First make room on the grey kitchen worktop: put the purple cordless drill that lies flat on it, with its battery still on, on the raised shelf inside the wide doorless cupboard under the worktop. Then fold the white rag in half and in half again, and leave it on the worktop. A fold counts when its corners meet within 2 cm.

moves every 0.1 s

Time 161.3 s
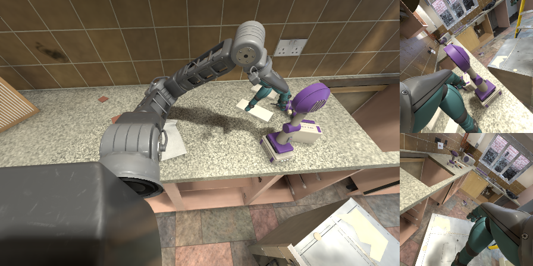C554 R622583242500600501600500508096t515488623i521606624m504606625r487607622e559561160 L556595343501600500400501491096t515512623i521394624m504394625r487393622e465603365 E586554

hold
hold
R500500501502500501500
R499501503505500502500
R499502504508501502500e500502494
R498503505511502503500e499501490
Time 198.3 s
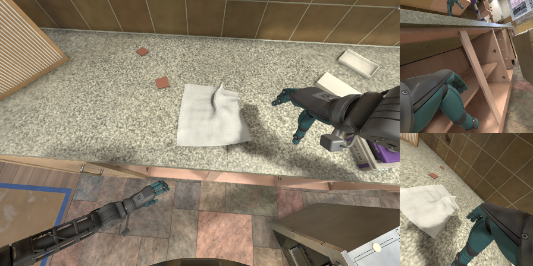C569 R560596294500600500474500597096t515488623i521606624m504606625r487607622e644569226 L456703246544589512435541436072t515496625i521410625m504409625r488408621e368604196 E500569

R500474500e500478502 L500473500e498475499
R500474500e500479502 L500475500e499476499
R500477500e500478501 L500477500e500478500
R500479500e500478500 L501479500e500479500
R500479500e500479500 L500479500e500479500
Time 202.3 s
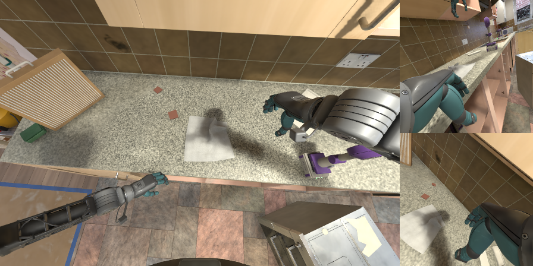C569 R557609299502600496479504598061t515509624i521584625m504585625r488585622e642573233 L458690255539592496433525430048t515486625i521423625m504424626r488423621e365595205 E500569

R492535503499503500500t500501500i500498500m500496500r500494500 L514478530491493507500t500496500
R491542500499503500500t500510499i500495499m500497499r500494500 L521480535491490508500i500503500m500501500e507518510
R491545497499502500500t500503500i500497500m500495500r500495500 L524485538494488509500i501500500m499500500
R491545496499502500500t500504500m500495500e495513507 L525490538496486510500i500499500
R491545495500502500500t500503500i500498500m500499500 L524496532497485510500i500499500m500499500
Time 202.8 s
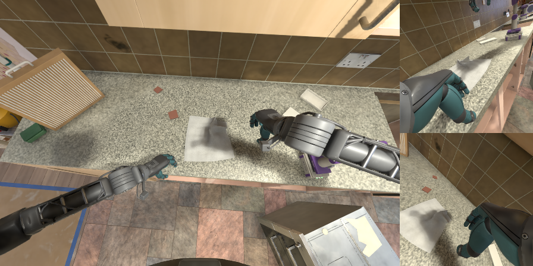C569 R552632299502600494483506598046t515516624i521577625m504577625r488577622e639580238 L470682274525596491447506415044t515483625i521424625m503424626r488423621e370607211 E500569

R491544494500502500500t501516498i500491499m500497499 L523498529498486509500
R491545492500502500500t500503500i500498500m500499500 L522500523498485509500
R492545493500502500500t500497500i500502500 L521500519499485509500
R492545492500502500500 L519501514499485508500
R491545491500502501500 L518501510499484508500
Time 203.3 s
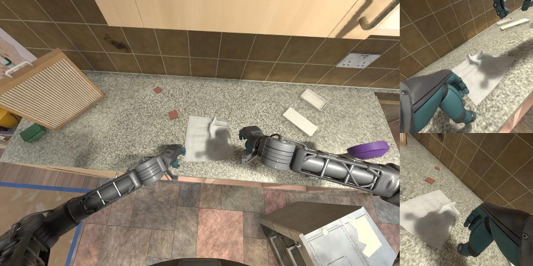C569 R547657295502600493487507599043t515519624i521576625m504576625r488577622e635591241 L480682285513599493473496404044t515483625i521424625m504423626r488423621e387629216 E500569

R491545491500502501500e491519504 L517501505499484508500
R492544491501502500500e490520504 L516501502500484507500
R492542491501502500500e490520503 L514502499500484507500
R493540490 L512502496500485506500
R495531493 L510501496500488505500
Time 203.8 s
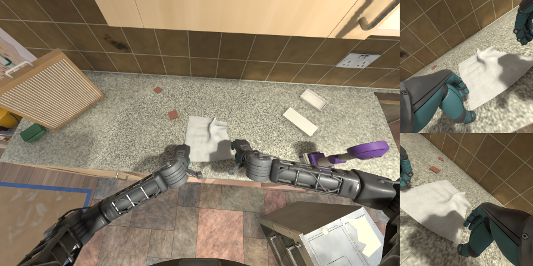C569 R543680290501600494490506599044t515518624i521577625m504576625r488577622e630602242 L487683285503600494503494400044t515483625i521424625m504423626r488423621e406641218 E500569

R496522495500501500500 L506501496500492503500
R498510498
L501500499500499501500
hold
hold
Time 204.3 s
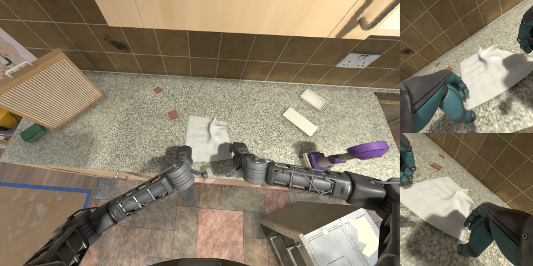C569 R543684289501600494491506599044t515518624i521577625m504576625r488577622e628605242 L489684284501600494509494401044t515483625i521424625m504423626r488423621e411643218 E500569

R501511499500496500500 L496510499500505500500
R502523499500492500500 L493519497500508500500e484493499
R501526498500493500500 L493522496500507500500
R501521499500495500500 L496519499500505499500
R501517499 L498517499
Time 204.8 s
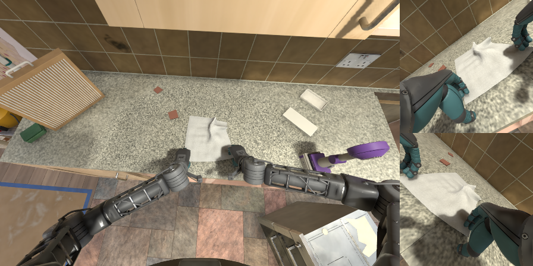C569 R543694289502600494481506598044t515518624i521577625m504576625r488577622e627607241 L486693283500600494498494400044t515483625i521424625m504423626r488423621e405641217 E500569

R501513499 L499513499500501500500
R501508499 L500507500
R501507498499500500500i500502501m500502501
Rm500503501
Ri501504502m500504502
L500500499
Ri501505502m500505502 L500501499
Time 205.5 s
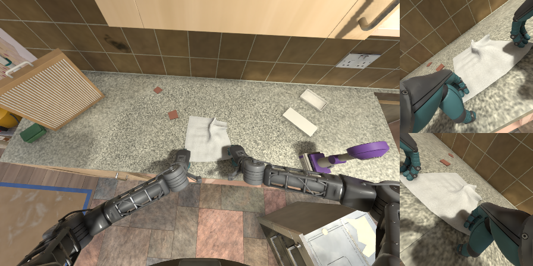C569 R543695289501600496480504598041t515518624i521573625m504574625r488577622e627608241 L486696283500600494498494400044t515483625i521424625m504423625r488423621e405641216 E500569

Ri501506501 L500503499
Ri501507501
Rm500505501 Li500499500
Ri501508501m500506501
hold
Ri501509501 Li500498500
R500506490498502500500m500505502e499501501 L499502493
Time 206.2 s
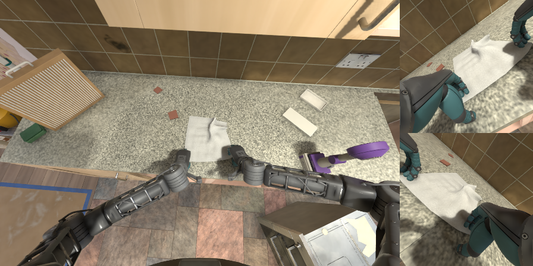C569 R543695289501600496481504598043t515518624i521575625m504577625r488577622e627608240 L486696283500600495498495400044t515483625i521424625m504424625r488423621e406641216 E500569

R500504479498505500500i501509501e500502497 L498502485499501500500
R499504470498507499500 L498502479
R498504466498507499500m499499501 L497502476499501500500
R498503466497508500500i501499500 L497502476
R498503466497508500500i501497500m500497500 L497502475499501500500
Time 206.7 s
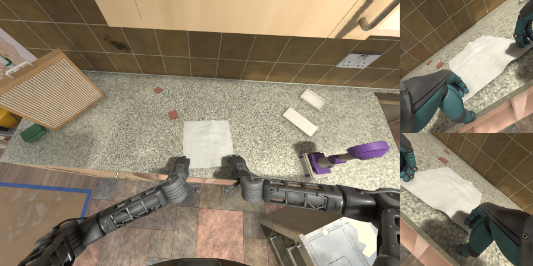C569 R542695275500600495493505600049t515518624i522583626m503581626r488577622e628611237 L485696273500600494496494400045t515483625i521423625m504423625r488423621e402640211 E500569

R498503467498508500500i500496500m500496500 L498502475499502500500
R498503466499508500500i500495500m500495500e498509492 L498502476i500501501m500501500
R499503468499508500500i499495500m500496500 L498502478500501501500
R499502472498507500500m500497500 L497502480e493496493
R499502480i499496499 L498502486499501500500i500502500
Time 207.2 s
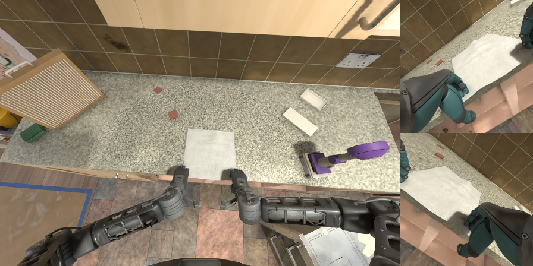C569 R541695261499600495506505600045t515518624i521578626m504576626r488577622e627615232 L485696263500600495494495400045t515483625i521422626m504424625r488423621e399639205 E500569

R499502490499502500500 L498502494
Rm501499500
Ri500499500 Li500502499
Rm501500500
R500501499m500501500
R500499499 L500499499m500499500
R500497499501500500500 L500498499502500500500
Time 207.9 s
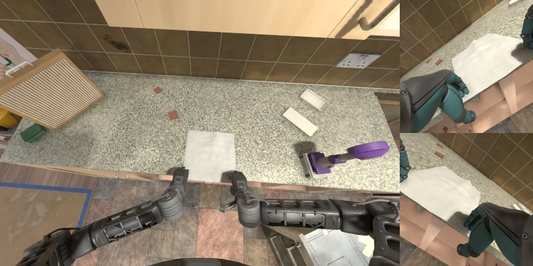C569 R541695259499600495507505600042t515518624i521575625m504575625r488577622e627616231 L484696261500600494494494400044t515483625i521424625m504424625r488423621e398638205 E500569

R500497499506500499500i500501500m500501500 L500497499506500500500
R501498498511500499500 L499497498511500499500i500499500
R500498498515500499500 L500498498515499499500
R501499498517500498500 L501500498517499499500
R501500499517500498500e494510495 L501501499517500498500
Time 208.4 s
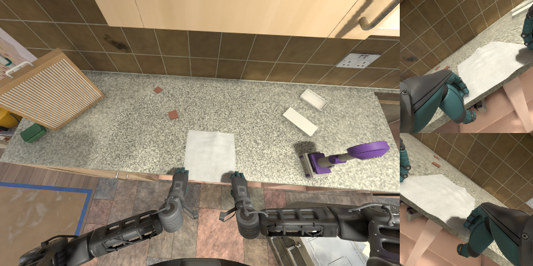C569 R541694258501599513507487599043t515518624i521576625m504576625r488577622e626619228 L485694261501599512494512401044t515483625i521424625m504423625r488423621e397637199 E500569

R501502499517500499500 L501502499517500498500
R500503501518500499500 L501504500518500499500
R501504499517499499500 L501504500518500499500
R500504500517499499500 L501504500517500499500e504502497
R501504502517500499500 L501504502517500498500e505503500
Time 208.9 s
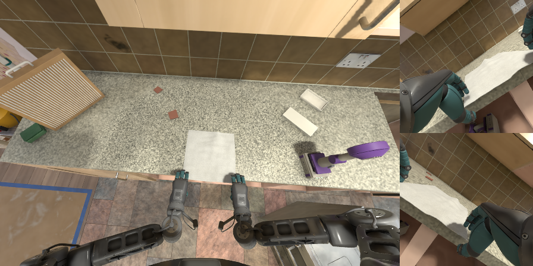C569 R542695260503588547506453588043t515518624i521576625m504576625r488577622e621625225 L485696262503589546494546412044t515483625i521424625m504423625r488423621e398638195 E500569

R501505502518500499500 L501504503518500498500e507505500
R501505503516500498500 L501504503517500499500e508505501
R500504504514500499500 L501504504514500499500
R500502507511500499500 L501503507511500499500
R501502509507500499500 L500502509507500499500
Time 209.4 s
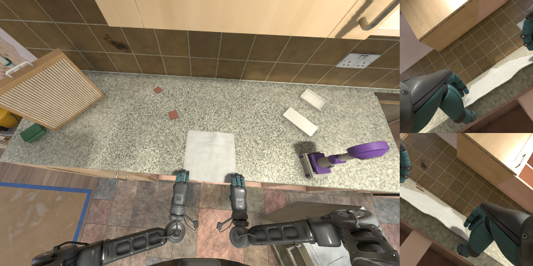C569 R542696263504572569504431572043t515518624i521576625m504576625r488577622e615631224 L486697265505572569495569428044t515483625i521424625m504423625r488423621e402640196 E500569

R501501509504500500500e496501506 L500500509504500500500
hold
L500500501
hold
hold
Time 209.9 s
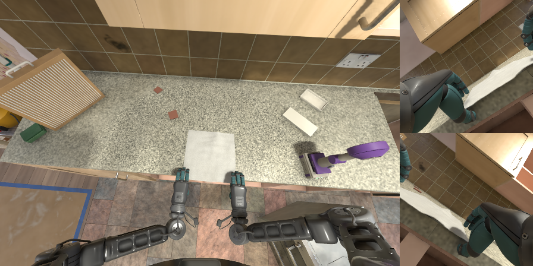C569 R543696265504569572504428569043t515518624i521576625m504576625r488577622e614631225 L486697268505570572495572431044t515483625i521424625m504423625r488423621e403641197 E500569

R500498500t500505500i500495500m500495500r500495500 L500498500t500494499i500504500m500505500r500505500
R500496499 L500497499
R500496499m500495500r500495500 L500497499i500504500m500505500
R500497499t500503500i500496500m500495500r500495500 L500497499t499497500i500504500m500505500r500504500
R500497500t500503500i500496500m500495500r500495500 L500496499t499497500i500504500m500505500r500504500
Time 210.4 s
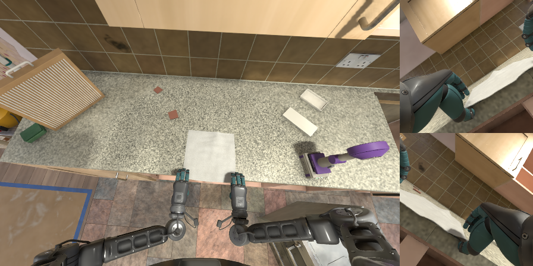C569 R543695264504570572504428569032t515523624i521570625m504569625r488569622e615631225 L486696267505570572495572430032t515477624i521429625m504430625r488430621e402641197 E500569

R500497500t500503500i500496500m500495500r500495500 Li500504500m500505500r500504500
R500497500t500503500i500496500m500495500r500495500 L500498500t500497500i500504500m500505500r500504500
Rt500504500i500496500m500495500r500495500 L500498500t500497500i500504500m500505500r500504500
R500499500i500496500m500495500r500495500 Lt500497500i500504500m500505500r500504500
Rt499504500i500495500m500495500r500495500 Lt500496500i500504500m500505500r500504500
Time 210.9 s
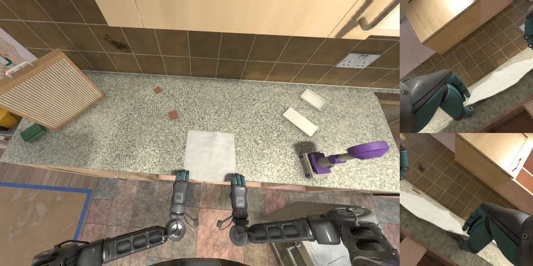C569 R543694264504570572504428569020t516528624i521563625m504561625r488562622e616630225 L486695267505570572495572430021t515472624i521436625m504438625r488436621e402640197 E500569

Rt499504500i500495500m500495500r500494500 Lt500496500i500504500m500505500r500504500
Rt500504500i500495500m500495500r500494500 Lt500496500i500504500m500505500r500504500
Rt500504500i500495500m500495500r500494500 Lt500496500i500504500m500505500r500504500
Rt500504500i500495500m500495500r500494500 L500499501t500496500i500504500m500505500r500504500
Rt500504500i500495500m500495500r500494500 Lt500496500i500504500m500505500r500504500
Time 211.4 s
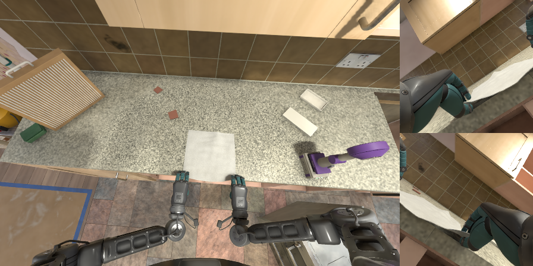C569 R543694264504570572504428569006t515534624i521556625m504553626r488552622e616630225 L486694267505570572495572430007t515466624i521442625m504446625r488442621e402640197 E500569

Rt500504500i500495500m500495500r500494500 Lt500496500i500504500m500505500r500504500
Rt500505500i500495500m500495500 Lt500496500i500504500m500505500r500504500
Rt500505500i500494499m500495500 Lt500496500i500504500m500505500r500504500
Rt500506500i500494498 Lt500496500i500505500r500504500
Lt500494500i500505500r500505500
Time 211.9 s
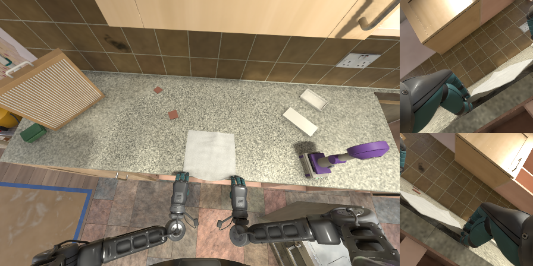C569 R543694264504570572504428569000t515536625i521551626m504550627r488548622e615630225 L486694267505570572495572430000t515464625i521446626m504451626r488448621e402640197 E500569

Rt500509497i499495498m500496497 Lt500493499i500506499r500505500
R500491505498500500500t501514495i499492497m500494496 L500491504498500500500t500492499i500506498
R500479512495500500500t501518494i499490496m500493496 L501479511496500500500t501491497m500505497
R501471518491500500500m501494497 L501471518491500500500t501486495i499507497m500507496
R502470520487500501500 L501469520487500501500t502483494i499509497m501508496
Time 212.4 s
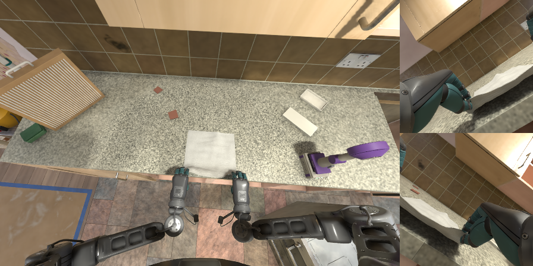C569 R543685270504577564505436576000t515537625i522550625m504549626r488547622e620626227 L486685272505576564495564424000t515461625i521449626m503450627r488453621e399639197 E500569

R502473522485500501500e518476511 L502471522485500502500e495498511
R502476523484500501500e515477513 L502475524484500502500e499500517
R501479526484500501500 L502479527484500501500e503502520
R502483528484500501500 L502482528483500501500e507504524
R502487530484500501500 L503486530483500501500e511504528
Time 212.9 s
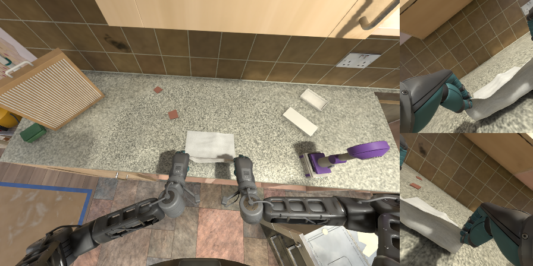C569 R543674282503592539505461592000t515537625i522550626m504550627r488547622e628613233 L487674286503592539495539408000t516459625i522450626m504451627r488453621e399639207 E500569

R502491531484500501500 L503490531484500501500e514504531
R502495531484500501500 L503495532484500502500t500486495
R503499532484500501500 L503499533483500502500
R503502532484500502500 L503503533483500501500
R502506532484501502500 L503507532484501501500
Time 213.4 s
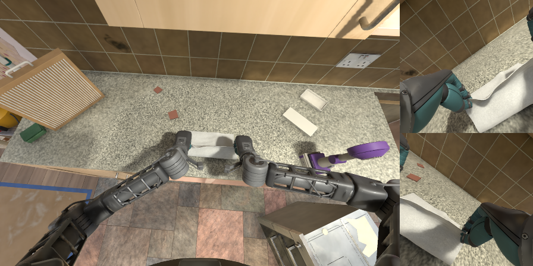C569 R544672297501599513506487599000t515537625i522550626m504550627r488547622e628606241 L488673301501599512494512401000t516459624i522449626m504451627r488453621e408641224 E500569

R501511530484501501500 L503511531484501502500
R501514529484500501500e488496521 L502514530484500502500
R502518526483500501500 L502518527484500501500
R502521524484500501500 L502521525484500501500
R501524521485500502500 L502524521485500501500
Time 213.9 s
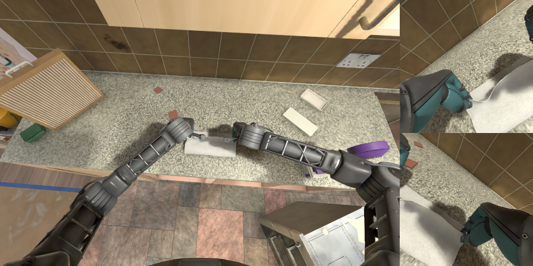C569 R545682312499598479506521598000t515538625i522550626m504550627r488547622e621605252 L489682316499598478494478403000t516459624i522449626m504451627r488453621e420639239 E500569

R501526518486500502500 L502527518486500501500
R501524513490500501500 L501526513490500501500
R501520509494500500500 L501520509495500501500e510495510
R501513504 L500512504
R500505501 L500505502
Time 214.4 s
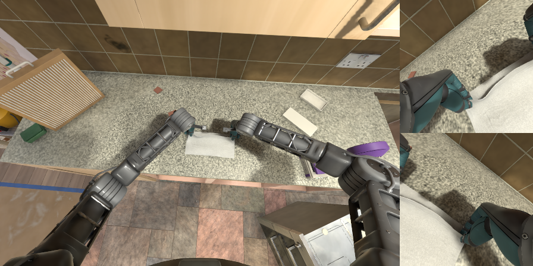C569 R545692317498594466506534594000t515538625i522550626m504550627r488547622e614609257 L489693321498594466494466406000t516459624i522449626m504450627r488453621e428636247 E500569

R500501500500500500500
hold
L499500500
Rt501513495i499492497m500495497r500501500 L499500500499500500500t500490497i499505498m500503498r499497501
Rt501501498i499504500m499506499r500507500 Lt499510502i500486503m499484502r498482504
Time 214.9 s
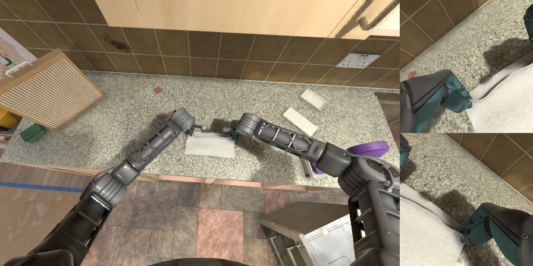C569 R545692317498594466506534594000t515538625i522551626m504551627r488548622e613609257 L489693321498594465494465406000t516459625i522449626m504450627r487451622e428636247 E500569

Rt500486499i499517501m500518499r499526502 L500500500t498536502i501464503m499462502r498463503
Rt500480500i500524500m500521500r499528501 Lt500543500i501451499m500454498r498457500
Rt500481500i500521499m501515499r501517499 Lt500536498i499465497r501471498
Rm500511499r501507498 Li498481496m501481496r502487498
Rr501503499 Li498487496m501489498r502491498
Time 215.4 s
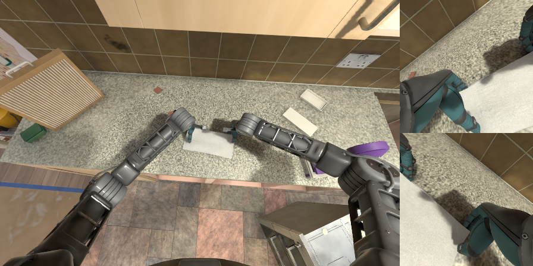C569 R545692317498594466506534594042t515518624i521576625m504574625r488575622e613609257 L490692321498594466494466406084t515504625i521408628m504403625r487406623e428636247 E500569

Rt500499500i500501500 Li499488495m501491498
Li500488494
Li500491494
Li500495497m500497501
R500499499 L500502499500500500500i500503502
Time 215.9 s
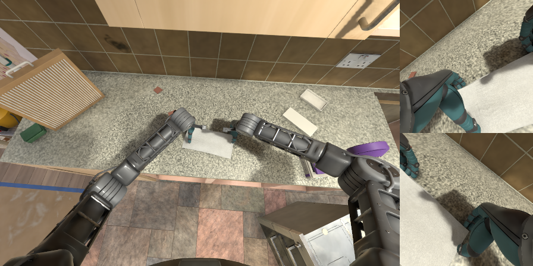C569 R545692317498594466506534594044t515517624i521576625m504576625r488577622e614609257 L490692321498594466494466406094t515506625i521395622m505399624r487400622e428636247 E500569

R500499499502500500500 L500501498501500500500i500505504
R500498499504500500500 L499500498503500500500i500505503m500498501
R500498499505500499500 L499499498505499499500
R500497499507500499500 L500499499506499499500
R500497499508500499500 L500497499508500499500m500503500
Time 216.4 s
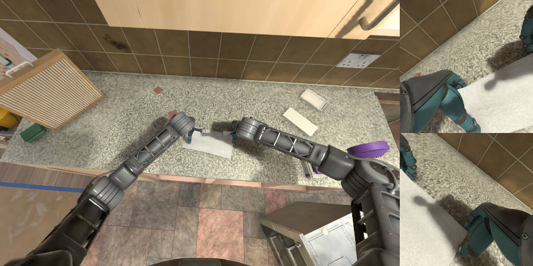C569 R545691317499597475506525597044t515517624i521576625m504576625r488577622e615609255 L489692321499597475494475403092t515506625i521400625m504397625r487400622e425638244 E500569

R500497498509500500500 L500497498509500499500
R499497498509500500500 L500497498509500499500m500503500
R501497498509500499500e505499496 L501496499509500499500
R500496500509500499500 L500496500508500500500
R500496501508500500500 L500497500507500500500
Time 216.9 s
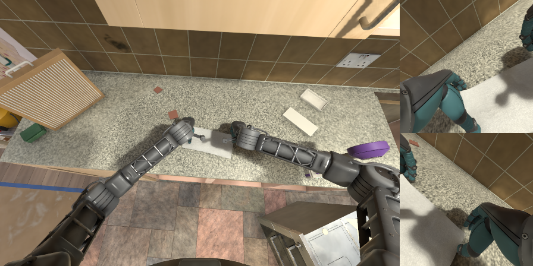C569 R545689317500600492506508599044t515517624i521576625m504576625r488577622e618609252 L489689321499600491494491401090t515506625i521400625m504400625r487400622e421639239 E500569

R501496500506500500500 L501495500506503499500
R502492499504500500500 L502490498505507499500
R504488497504500500500 L503487498503512500500
R506486493505500500500 L506487496502516500500
R507486488505500501500 L508490495502518499500
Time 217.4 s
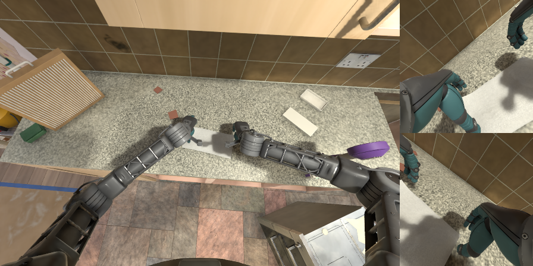C569 R547683315499600501506499600044t515517624i521576625m504576625r488577622e622608249 L492684320499600498474498403090t515506625i521400625m504400625r487400622e416638238 E500569

R506486482506500503500 L510493494501519499500
R506488479506500504500 L510494494501519499500
R505492476505500504500 L511496494501519499500
R503496474503500505500 L511498493501519500500
R502499474503499505500e513492483 L512498494500518499500e494490511
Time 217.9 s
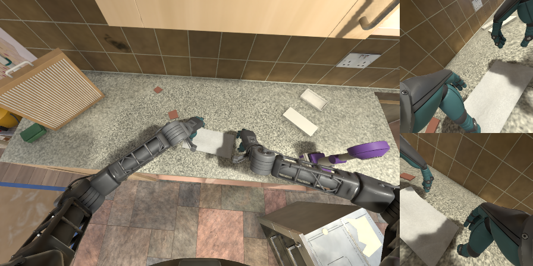C569 R549678303491599510507490599044t515517624i521576625m504576625r488577622e631605238 L498681317500600500442500419090t515506625i521400625m504400625r487400622e412634241 E500569

R502499475503499504500 L512500493500518499500
R502500474502499504500 L511500494500519500500
R501502474502499504500 L513500493500519500500
R501502475502498503500 L513500493500519499500
R500502474501498503500 L512501493500519499500
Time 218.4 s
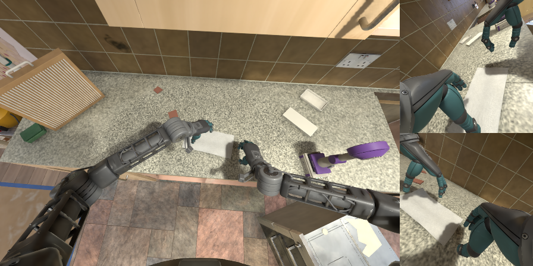C569 R550679290485598514504486599044t515517624i521576625m504576625r488577622e636602229 L504682313501600500417501444090t515506625i521400625m504400625r487400622e411630247 E500569

R500502474501498503500 L512501493500519500500
R500503475501498502500 L513501494500519500500
R499503475500497501500 L512502494500519499500
R499503476500497501500 L512503494500519499500
R499503478500497501500 L512503495500519500500
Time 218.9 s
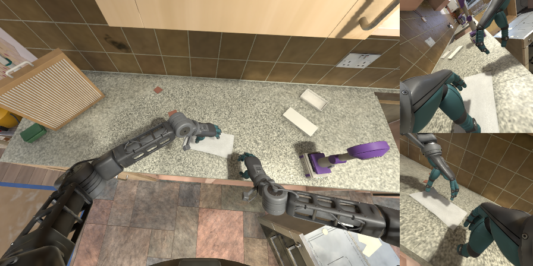C569 R550680277481597514501485599044t515517624i521576625m504576625r488577622e639600223 L511683310502600500404502473090t515506625i521400625m504400625r487400622e414627253 E500569

R500503482 L512506496500518500500
R499502486500498501500 L511511497500518500500
R499502488 L509517498500517500500
R500502492500499500500 L506524499500512500500
R499502493500499500500 L503527499500507500500
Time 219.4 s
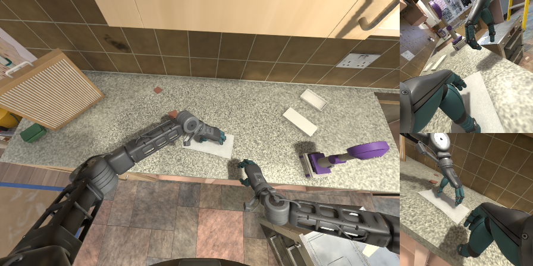C569 R549682270480597514498485599044t515517624i521576625m504576625r488577622e640599219 L516692309502600500400502505090t515506625i521400625m504400625r487400622e423627257 E500569

R499502492500499500500 L501522499
R500501494500499500500 L501514500500501500500
hold
hold
L498503500
Lt499498500m499500500
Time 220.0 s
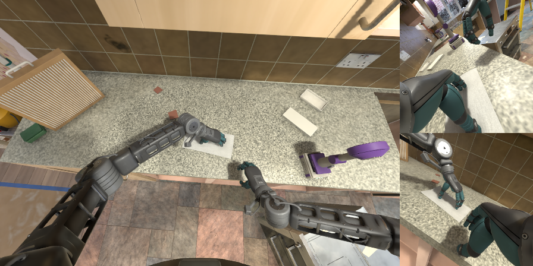C569 R549682268479597514496485599044t515517624i521576625m504576625r488577622e640599219 L517696309502600500400502507092t516507624i521400625m505401625r487400622e427628257 E500569

L498503500500498500500t499500500i500498500m499497500r500498500
L498503500500493500500m499496500
L498503500500487500500
L498504499500484500500t500501500m499497500
L498504498500482500500
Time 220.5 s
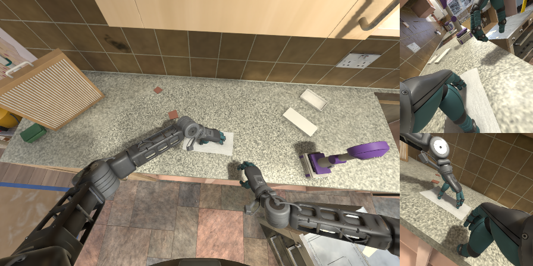C569 R549682268479597514496485599044t515517624i521576625m504576625r488577622e640599218 L516696309502600500401502488094t512507624i521398625m504398625r487398622e424629255 E500569

L497504498500481500500t503501500m499498501
L497504498500481500500
L498504498499481500500t504502500
L498504498499480500500t505502500
L497504499500480500500
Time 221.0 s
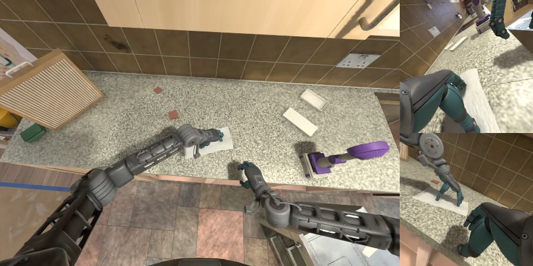C569 R549682268479597514496485599044t515517624i521576625m504576625r488577622e640599218 L516696309502600501409502458094t513507624i521398625m504398626r487398622e421633249 E500569

L497504499500481500500t505502499
L497504499500481500500
L498504498500480500500e504511485
Re499499504 L498503498500480500500
L498503499500480500500m500499500
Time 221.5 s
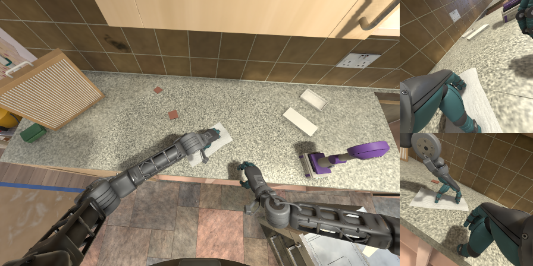C569 R549682268479597514497485599044t515517624i521576625m504576625r488577622e640599219 L515696309502600502431502428095t516508624i521398625m504397626r487398622e423639241 E500569

L498503499499481500500
L498503499499481500500t503499500m500499499
L497503500500480500500t503497501
L498502499500480501500t502497501
L499502499500481501500m499501500
